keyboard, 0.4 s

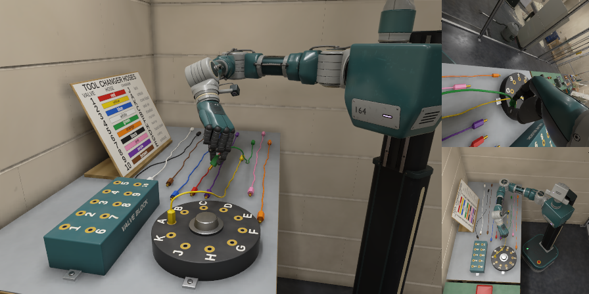R -10 273 721, -17 98 -11, 56 0 -83, 3, tips 16 35 124, 17 61 126, 7 45 63, -10 43 56, -22 42 51. Base. Camera 404, 0 32 95, 100 -1 0

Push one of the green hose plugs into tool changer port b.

> a22 r10 s34 i5 e12 l10 x3
